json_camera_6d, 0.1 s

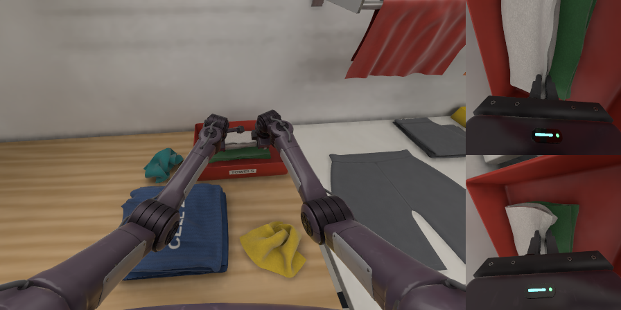R 118 -57 842, -4 29 96, 8 95 -29, 11. L -61 -43 831, -4 29 96, 8 96 -28, 8. Base. Head 0 48. Camera 654, 0 -66 -75
{"right": {"position": [0.118, -0.057, 0.842], "rotation": [0.996, -0.069, 0.059, 0.084, 0.954, -0.289], "gripper": 0.011}, "left": {"position": [-0.061, -0.043, 0.831], "rotation": [0.996, -0.069, 0.060, 0.083, 0.956, -0.281], "gripper": 0.008}, "base": [0.000, 0.000, 0.000], "head": [0.001, 0.839]}

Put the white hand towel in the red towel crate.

{"right": {"position": [0.120, -0.038, 0.841], "rotation": [0.996, -0.073, 0.056, 0.087, 0.939, -0.334], "gripper": 0.007}, "left": {"position": [-0.061, -0.025, 0.830], "rotation": [0.996, -0.065, 0.064, 0.083, 0.940, -0.332], "gripper": 0.005}, "base": [0.000, 0.000, 0.000], "head": [0.001, 0.840]}
